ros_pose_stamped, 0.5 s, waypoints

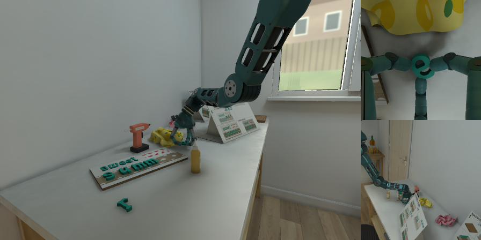R 533 -85 14, 2 -1 -100, -57 -82 -1, 28, tips 0 -24 136, 20 12 137, -17 10 135. Base. Camera -29 463 287, 72 -67 -19, -68 -73 -3
pose: {position: {x: 0.5332, y: -0.0851, z: 0.0143}, orientation: {x: 0.955, y: -0.296, z: 0.012, w: 0.000}}
gripper: {position: 0.0279}
thumb: {thumb_x: 0.0000, thumb_y: -0.0243, thumb_z: 0.1364}
index: {index_x: 0.0201, index_y: 0.0116, index_z: 0.1365}
middle: {middle_x: -0.0167, middle_y: 0.0096, middle_z: 0.1346}
base: {forward: 0.0000, left: 0.0000, turn_left: 0.000}

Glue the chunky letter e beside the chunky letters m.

pose: {position: {x: 0.5199, y: -0.0484, z: 0.0548}, orientation: {x: 0.915, y: -0.320, z: 0.245, w: -0.013}}
gripper: {position: 0.0132}
thumb: {thumb_x: 0.0000, thumb_y: -0.0204, thumb_z: 0.1343}
index: {index_x: 0.0150, index_y: 0.0066, index_z: 0.1335}
middle: {middle_x: -0.0154, middle_y: 0.0080, middle_z: 0.1339}
